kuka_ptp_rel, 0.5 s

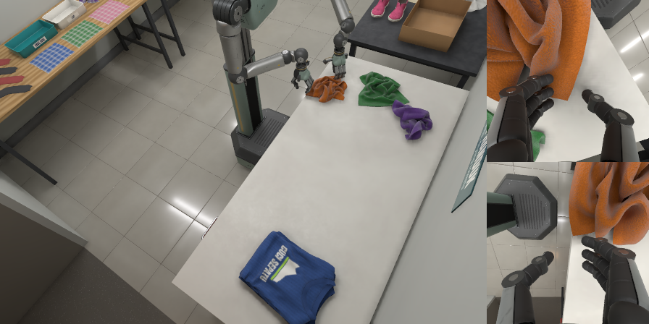R joints -2 9 -53 104 28 -94 18, 329 -3 874, 6 1 -100, 99 14 6, 44, tips 0 -32 145, 23 30 147, 0 30 147, -23 31 146. L joints 41 44 -77 88 -58 -30 74, 442 232 825, 5 -7 -100, -70 71 -8, 45, tips 0 32 145, 23 -31 147, 0 -30 147, -23 -30 147. Torso joints 934. Base. Camera 939 -1230 2266, -39 38 -84, 83 54 -14

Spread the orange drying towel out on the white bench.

R: GRIP(45.0)
L: PTP_REL {A1 1.19, A2 -1.31, A3 0.78, A4 0.49, A5 -2.77, A6 -0.57, A7 2.26}
L: GRIP(44.8)
L: SET_index({index_x 0.0, index_y 2.1, index_z -0.6})
